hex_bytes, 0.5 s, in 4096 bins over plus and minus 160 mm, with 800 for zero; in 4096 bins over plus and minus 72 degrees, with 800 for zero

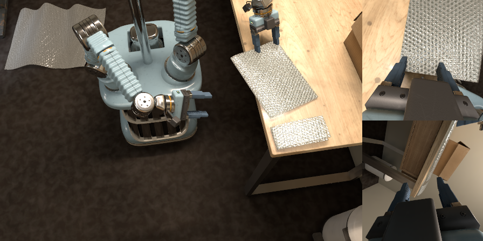R 47 1049 520, 94 30 14, 17 -79 59, 64. L 284 1048 767, 22 85 -47, -91 0 -42, 70. Camera 1930, -3 91 40, 100 4 0

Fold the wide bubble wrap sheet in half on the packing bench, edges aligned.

7A7850B4B6B8791AB15DF7F07C07F37118D1947416
